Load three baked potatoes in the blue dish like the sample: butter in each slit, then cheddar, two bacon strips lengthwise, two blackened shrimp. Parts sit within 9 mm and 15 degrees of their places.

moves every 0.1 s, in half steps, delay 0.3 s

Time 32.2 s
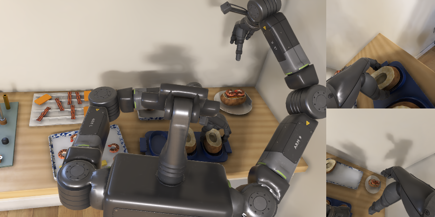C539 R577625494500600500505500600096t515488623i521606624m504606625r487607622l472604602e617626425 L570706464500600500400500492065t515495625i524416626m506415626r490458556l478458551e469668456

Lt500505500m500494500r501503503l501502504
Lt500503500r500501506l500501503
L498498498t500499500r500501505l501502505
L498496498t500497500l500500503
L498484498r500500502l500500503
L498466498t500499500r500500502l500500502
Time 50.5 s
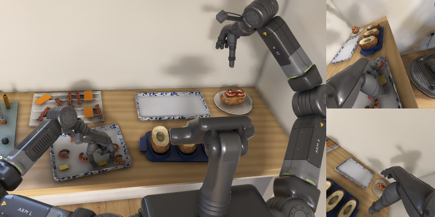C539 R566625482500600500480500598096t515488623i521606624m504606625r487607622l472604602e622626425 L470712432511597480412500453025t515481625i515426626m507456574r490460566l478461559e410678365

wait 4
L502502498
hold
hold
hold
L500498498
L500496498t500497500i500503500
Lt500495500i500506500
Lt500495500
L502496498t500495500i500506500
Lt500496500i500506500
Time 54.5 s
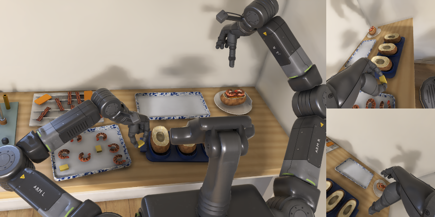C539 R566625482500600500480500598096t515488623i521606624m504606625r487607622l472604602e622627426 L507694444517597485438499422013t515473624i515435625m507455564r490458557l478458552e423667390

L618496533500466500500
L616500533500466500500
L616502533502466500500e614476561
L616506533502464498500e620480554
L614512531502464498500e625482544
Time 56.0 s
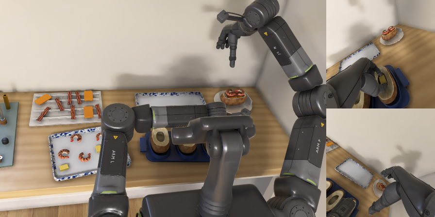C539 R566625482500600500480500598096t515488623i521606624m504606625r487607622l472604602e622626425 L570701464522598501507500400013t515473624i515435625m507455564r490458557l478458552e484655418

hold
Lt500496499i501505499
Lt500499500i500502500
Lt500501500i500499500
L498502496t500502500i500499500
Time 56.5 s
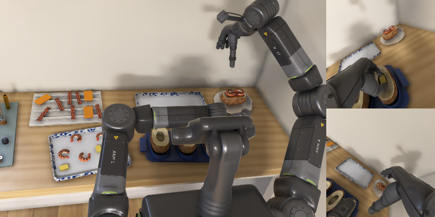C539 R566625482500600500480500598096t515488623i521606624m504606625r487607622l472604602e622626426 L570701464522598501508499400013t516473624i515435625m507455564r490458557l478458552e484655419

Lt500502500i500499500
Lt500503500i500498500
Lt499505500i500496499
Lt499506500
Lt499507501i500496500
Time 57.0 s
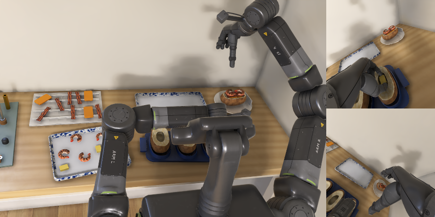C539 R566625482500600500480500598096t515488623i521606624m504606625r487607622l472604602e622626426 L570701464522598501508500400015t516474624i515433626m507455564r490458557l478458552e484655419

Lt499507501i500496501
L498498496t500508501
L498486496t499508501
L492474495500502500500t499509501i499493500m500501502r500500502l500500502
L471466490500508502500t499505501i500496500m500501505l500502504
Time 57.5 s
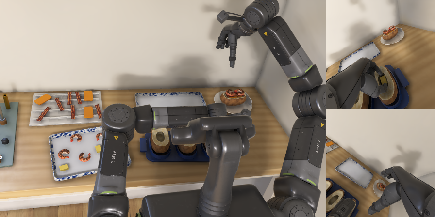C539 R566625482500600500480500598096t515488623i521606624m504606625r487607622l472604602e622626426 L570701464522598501508500400018t516476624i516431625m507455564r490458557l478458552e484655419

L441466481500514502500t500498500i500499500m499501507r501503504l500501503
L412474473500522504500t500495500i500502500m499500506r501503504l501502503e401486484
L392480467502526504500m500500504r500502504l501501503
L382488465502530506500l501501503
L383492463500530506500m500500502r500500502
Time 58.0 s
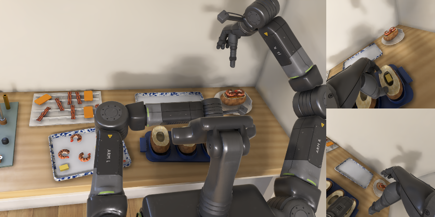C539 R566625482500600500480500598096t515488623i521606624m504606625r487607622l472604602e622626426 L564696462521598500503500400026t515483625i515426625m506457570r490460561l478460556e479653418

L385496463500530506500
L383496463500528506500r500499501l500500501e382512440
L383498463502528506500r500499501e391512433
L382498465502528506500e396514425
L384500465502530504500e404522420
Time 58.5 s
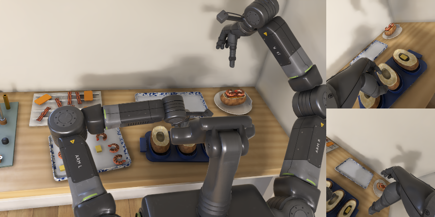C539 R566625482500600500480500598096t515488623i521606624m504606625r487607622l472604602e622626426 L535694453516599497477500403023t515479625i515427625m506457574r490461565l479461559e445655407

L382500465500530506500e407522412
L384502465502530506500
L384502465502528506500
L383504463502530504500
L383504463502530504500
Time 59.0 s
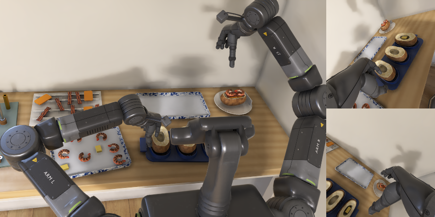C539 R566625482500600500480500598096t515488623i521606624m504606625r487607622l472604602e622626426 L507694445510599495455500411023t515479625i515427625m506457574r490460566l479461560e423659388

L385506463504530504500
L384506465504528506500e461514407
L384508465504530506500e469512411
L386508465504530506500e476510418
L387510463504530504500e482510422
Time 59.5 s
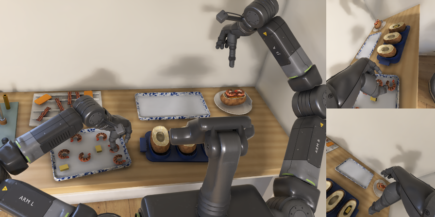C539 R566625482500600500480500598096t515488623i521606624m504606625r487607622l472604602e622626426 L482696438506600495438500422023t515479625i515427625m506457574r490460566l479461560e411664369

L387512463504530504500
L390516465504530504500
L402516468504528504500
L424516476504526504500
L447516482504522504500
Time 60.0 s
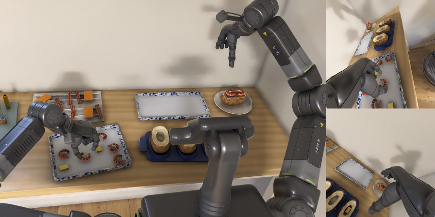C539 R565625482500600500480500598096t515488623i521606624m504606625r487607622l472604602e622626426 L453699429502600498420500440023t515479625i515427625m506457574r490460566l479461560e405667347

L473514490504516502500
L486508495502508502500
hold
hold
hold
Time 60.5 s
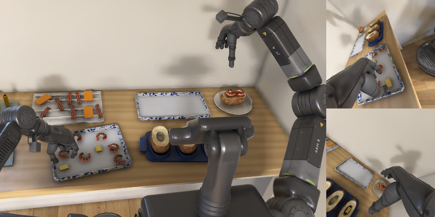C539 R565625482500600500480500598096t515488623i521606624m504606625r487607622l472604602e622626426 L440703425500600501412500453023t515479625i515427625m506457574r490460566l479461560e405668342

L502516498500506500500
L502532498500510500500
L502540498500510500500
L502534498
L502524498
L502518498
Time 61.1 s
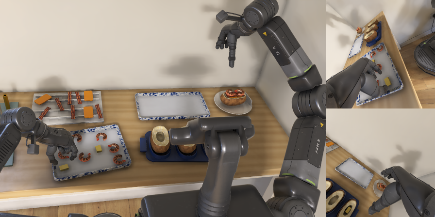C539 R565625482500600500480500598096t515488623i521606624m504606625r487607622l472604602e622626426 L440707425500600500410500457023t515479625i515427625m506457574r490460566l479461560e405669343

hold
hold
L502498498
Lt500494500i500505500
hold
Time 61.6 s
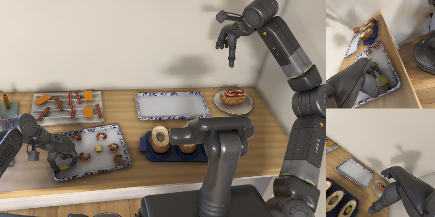C539 R565625482500600500480500598096t515488623i521606624m504606625r487607622l472604602e622626426 L440712425500600500409500458023t515479625i515427625m506457574r490460566l479461560e405670342

Lt500495500i500505500
Lt500495500i500505500
Lt500495500i500505500
Lt500498499i500502499
Lt500494498i501506498m500500498r500500499l500500498
Lt500493498i501507498m500500497r500500497l501500497
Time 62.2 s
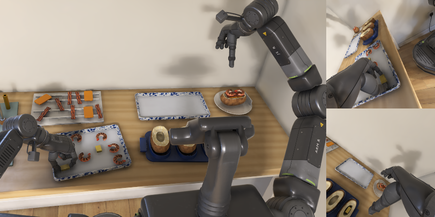C539 R565625482500600500480500598096t515488623i521606624m504606625r487607622l472604602e622626426 L440712425500600500409500458013t515473625i515432626m506457574r490460566l479461560e405670342

L502492498m500500497
L502480498m500500497r500500497l501499497
L502462498m500500497r500500497
L502444500t501493498m500500497r500500497l500500498
L502446500m500500497r500500497l500500498
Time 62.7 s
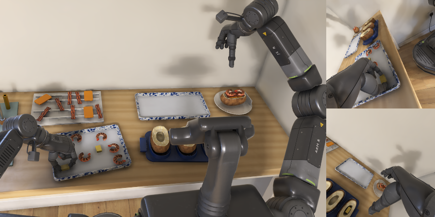C539 R565625482500600500480500598096t515488623i521606624m504606625r487607622l472604602e622626426 L440712425500600500409500458012t515472624i516434625m506457571r490460563l479461557e405669342

L502466500
L502488498498500500500m500500497r499499498l500499499
hold
hold
L518484503500492500500
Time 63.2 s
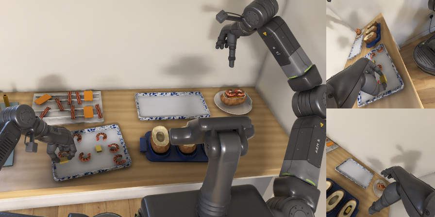C539 R566625482500600500480500598096t515488623i521606624m504606625r487607622l472604602e622626426 L440703425500600500409500458011t515471624i515434625m506456567r491460559l479460553e405668343

L535472511500484500500t501494499m500499500r500498499l500499499
L563466519502476500500
L582470527502470500500e504490530
L600476532500468500500e505486541
L608478535500468500500e510484557
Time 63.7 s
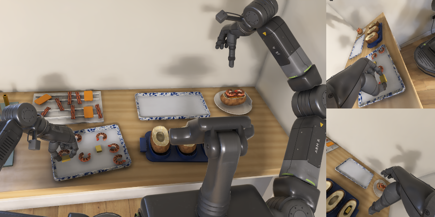C539 R565625482500600500480500598096t515488623i521606624m504606625r487607622l472604602e622626426 L443700426500600499412500453012t515472624i515434625m506456565r490458557l478459552e405668345

L612482535500468500500e515484569
L614484535502466500500
L611486537500466498500
L613486537502466498500
L611490537500468498500
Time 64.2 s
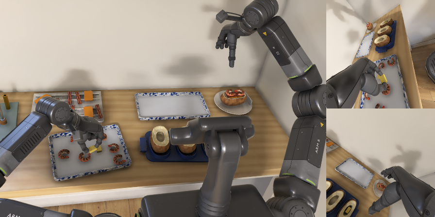C539 R566625482500600500480500598096t515488623i521606624m504606625r487607622l472604602e622626426 L467695434499600500427499432012t516472624i515434625m506456565r490458557l478458552e408664358

L614492535500468500500e552470600
L614494535500468500500e560468601
L614496535502466500500e574466602
L611498537502466500500e580474599
L611498537500466500500e595476598
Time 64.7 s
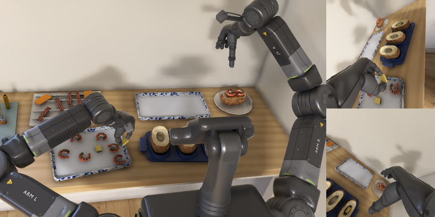C539 R566625482500600500480500598096t515488623i521606624m504606625r487607622l472604602e622626426 L493693443500600499447499415012t516472624i515434625m506456565r490458557l478458552e418659381

L611502537500468500500e603476590
L612504535500468498500e608478581
L610510535502468498500
L608514535502466500500
L598520532502466500500
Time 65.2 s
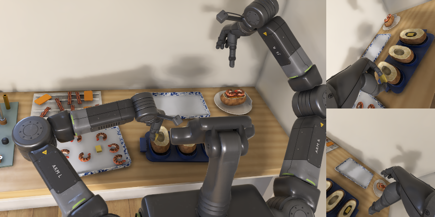C539 R566625482500600500480500598096t515488623i521606624m504606625r487607622l472604602e622626425 L519693453499600500471499404012t516472624i515434625m506456565r490458557l478458552e440652403

L584526527502468500500
L557528517502472498500
L533526509500476500500
L514518503500482500500e531502509
L504510500
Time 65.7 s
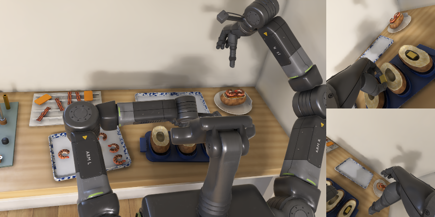C539 R566625482500600500480500598096t515488623i521606624m504606625r487607622l472604602e622626425 L542698461500600500497500400012t516472624i515434625m506456565r490458557l478458552e465652415

hold
hold
hold
Lt501495499i501504499
Lt500498500i500501500
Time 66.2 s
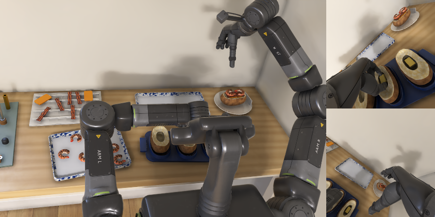C539 R566625482500600500480500598096t515488623i521606624m504606625r487607622l472604602e622626426 L545702462500600500507500400012t515471624i515434625m506456565r490458557l478458552e469653416

Lt500501500i500499500
Lt500502500i500499500
Lt500503500i500498500
Lt500503500i500497500
Lt500505500i500495500
Li500494500
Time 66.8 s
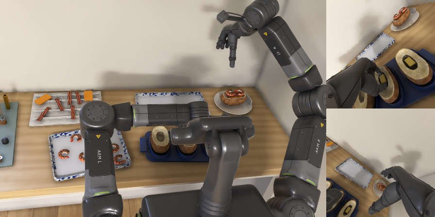C539 R566625482500600500480500598096t515488623i521606624m504606625r487607622l472604602e622626426 L545702462500600500507500400013t515472624i516433625m506456565r490458557l478458552e469653416

Lt501506501
Lt501506501i500494501
L500496498i499494501
L500484498t501507501i499493502
L494470498t500511501i499490502m500500501r500501501l500501501
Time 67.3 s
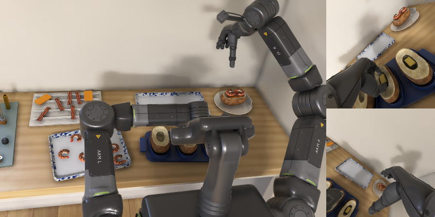C539 R566625482500600500480500598096t515488623i521606624m504606625r487607622l472604602e622626426 L545702461500600500507500400015t515474624i516431624m506456565r490458557l478458552e469653416

L470462494500496500500t500511501i499490501m500501505r500500502l500502504
L439462489500492500500t500503500i500500499m500500506r500502506l500500503
L407472483500490498500t499498499i500504499m500500506l500500503e420484472
L385482481500488500500m500500504r500500504
L375492478500488500500t500498500m500501503r500500502l500500502
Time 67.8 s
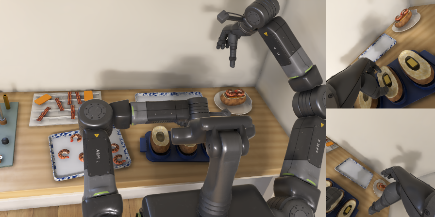C539 R566625482500600500480500598096t515488623i521606624m504606625r487607622l472604602e622626426 L541696461499600500509500400031t515484625i515422626m506456569r490459560l478460555e466650415

L373496478500486500500m500500502r500500502
L373500478500486500500r500500502
L373502478500486500500l501500501e405510436
L373506478500488502500r500500501l501502502e411510431
L373508478500488502500e414516425
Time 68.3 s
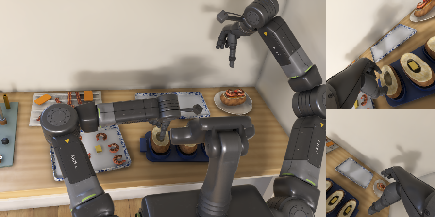C539 R566625482500600500480500598096t515488623i521606624m504606625r487607622l472604602e622626426 L513694456500600500519500402026t515481624i515425625m506456574r490460565l478459557e442650404

L373512478500488500500l500501501e422520422
L377516478500486500500e426520418
L383520481500486500500
L393520481500486500500
L417524485498488500500l501500500
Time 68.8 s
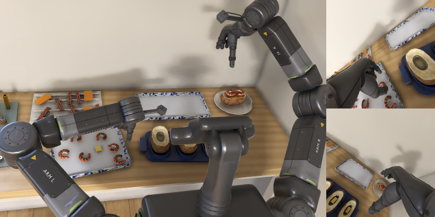C539 R566625482500600500480500598096t515488623i521606624m504606625r487607622l472604602e622626426 L483697452500600501529500404026t515481624i515425625m506456574r490460566l478461559e422654386

L441522487500490502500
L470518494500494502500
L488510497
hold
hold
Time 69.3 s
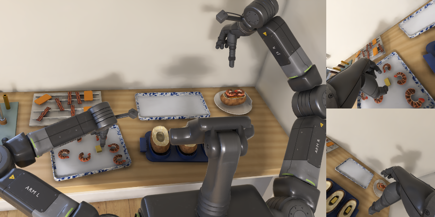C539 R566625482500600500480500598096t515488623i521606624m504606625r487607622l472604602e622626426 L465702449500600500537500407026t515481624i515425625m506456574r490460566l479461559e414659374

hold
L500522498
L500544498
L500552498
L500538500
L500520498500502500500
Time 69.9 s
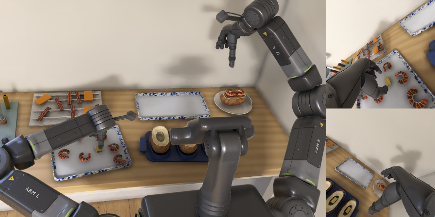C539 R566625482500600500480500598096t515488623i521606624m504606625r487607622l472604602e622626426 L464707449500600500538500407026t515481624i515425625m506456574r490460566l479461559e413661374

hold
hold
Lt500497500i500502500
Lt500495500i500504500
Lt500495500i500504500
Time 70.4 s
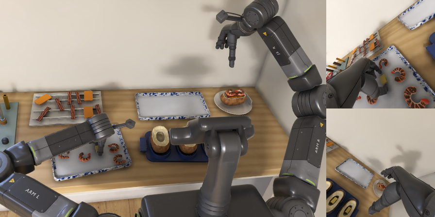C539 R566625482500600500480500598096t515488623i521606624m504606625r487607622l472604602e622626426 L464712449500600500537500407025t515481624i515425625m506456574r490460566l479461559e413663373

Lt500495500i500504500
Lt500496500i500504500
Lt500496500i500504500
Lt500496500i500504500
Lt500495500i500505500
Lt500497499i501503499
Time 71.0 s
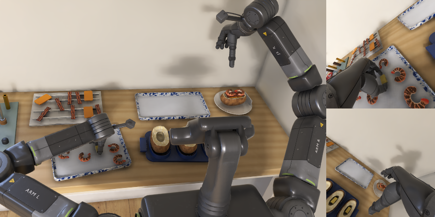C539 R566625482500600500480500598096t515488623i521606624m504606625r487607622l472604602e622626426 L464712449500600500537500407015t515474625i515431625m506456574r490460566l479461559e413663373

Lt500493498i501507498m500500497r500500497l500500498
L502496498
L502486498t500492498m500500497r500500497l501500497
L502472498i501507499m500500497r500500497e504484502
L500454500m500500497r500500497l501500498e502476500
L500444498t501494499m500500497r500500497l500500498
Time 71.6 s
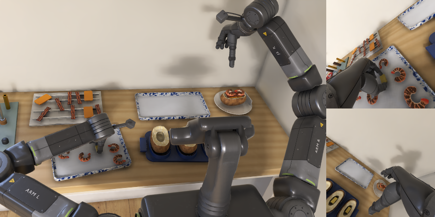C539 R566625482500600500480500598096t515488623i521606624m504606625r487607622l472604602e622626426 L464712449500600500537500407012t515472624i515433625m507456572r490460564l479461558e413663373

L500456498
Lm500500497r500499498l500499498
hold
hold
L514482501500502500500t501493498m500499499r499499498l500499499
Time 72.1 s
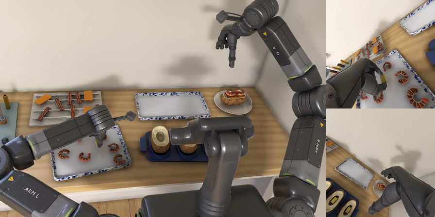C539 R566625482500600500480500598096t515488623i521606624m504606625r487607622l472604602e622626426 L464703449500600500537500407012t515472624i516434625m507456567r490460560l479461554e413659373

L532468505500506500500
L561458511500510500500
L585462515500514500500
L605468518500514500500e552472572
L615474521500514500500e562470577
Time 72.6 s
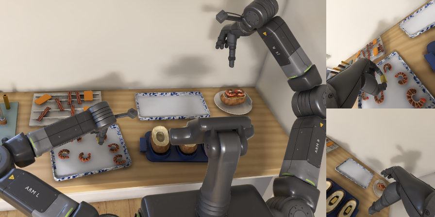C539 R566625482500600500480500598096t515488623i521606624m504606625r487607622l472604602e622626426 L468699450500600500535500406012t516471624i516434625m507455565r490458558l478459552e416657377

L621482520500514500500e570472578
L621490520500514498500
L621498522502514498500
L617508521502514500500
L605520518502514500500
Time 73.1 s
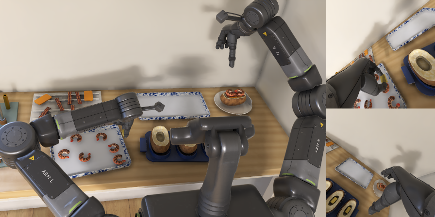C539 R566625482500600500480500598096t515488623i521606624m504606625r487607622l472604602e622626426 L493693454500600499524500403012t516471624i516434625m507455565r490458557l478459552e430651395

L587530513500514500500e561506543
L557534509500512498500e538514527
L532532505500512498500e517516513
L512522501
L502514498
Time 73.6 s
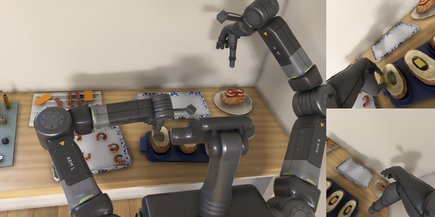C539 R566625482500600500480500598096t515488623i521606624m504606625r487607622l472604602e622626426 L517698459500600500513500401012t516471624i516434625m507455565r490458557l478459552e446652407

hold
hold
hold
Lt501495499i500505499r500499500
Lt500498500i500502500r500499500
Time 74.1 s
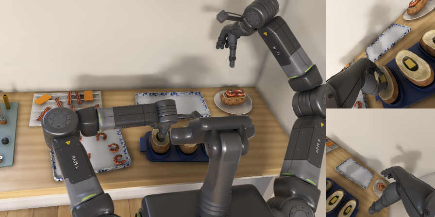C539 R566625482500600500480500598096t515488623i521606624m504606625r487607622l472604602e622626425 L520701460501600500509500400012t515471624i516434625m507455565r490458557l478459552e447654408

Lt500501500i500499500r500501500
Lt500502500i500498500r500501500
Lt500502500i500498500
Lt500503500i500497500
Lt500505500i500495500
Lt500506500i500494500
